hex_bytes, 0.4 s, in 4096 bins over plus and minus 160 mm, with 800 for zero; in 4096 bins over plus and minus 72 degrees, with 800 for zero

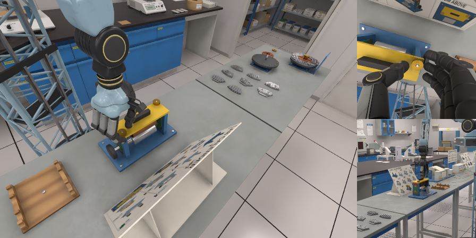R -144 441 370, 1 100 0, -54 0 -84, 33, tips 0 -29 176, 30 27 178, 0 27 178, -30 27 178. Camera 626, 7 71 70, 100 -9 0

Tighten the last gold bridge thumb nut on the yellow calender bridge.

7EF802800801803384C88800800800800800800800800800800800800
